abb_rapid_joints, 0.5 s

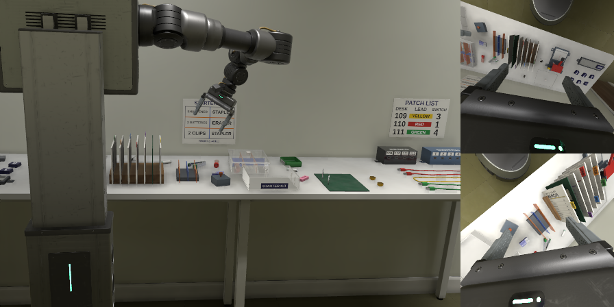R joints 58 76 -68 100 -67 14 139, 433 -441 1068, 8 46 -88, 41 79 45, 110. L joints 143 -14 -122 87 -42 53 -160, 450 -81 1360, 0 0 -100, 0 100 0, 110. Torso joints 930. Base. Camera -1336 -193 1431, 95 -18 -27, -18 -98 4
T_ROB_R: MoveAbsJ [58.0,75.5,-67.7,100.4,-67.5,14.2,139.0], vmax, fine, tool0;
T_ROB_R: g_MoveTo 110.0;
T_ROB_L: MoveAbsJ [143.1,-14.4,-121.9,87.1,-42.3,52.9,-160.0], vmax, fine, tool0;
T_ROB_L: g_MoveTo 110.0;
Set_torso [930.5];
Set_base [0.0,0.0,0.0];

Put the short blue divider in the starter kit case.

T_ROB_R: MoveAbsJ [78.6,55.7,-92.8,92.4,-70.7,6.0,137.5], vmax, fine, tool0;
T_ROB_L: MoveAbsJ [143.0,-14.3,-121.8,87.3,-42.4,52.8,-159.9], vmax, fine, tool0;
Set_torso [931.3];
